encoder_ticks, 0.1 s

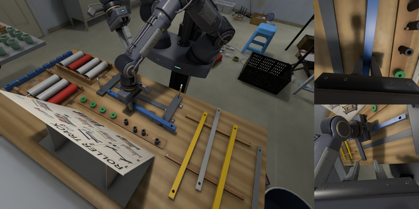R joints 13 10 20 113 18 47 9, 418 -101 1048, 18 60 -78, -22 -75 -63, 37. L joints -38 68 -27 72 5 52 108, 543 -5 822, 1 6 -100, 100 -7 0, 18. Torso joints 506. Camera 878 279 1372, -57 -27 -77, -50 86 7
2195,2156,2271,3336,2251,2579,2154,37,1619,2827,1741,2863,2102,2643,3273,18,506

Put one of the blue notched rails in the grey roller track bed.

2195,2156,2271,3336,2251,2579,2154,37,1616,2819,1739,2860,2100,2653,3273,0,506
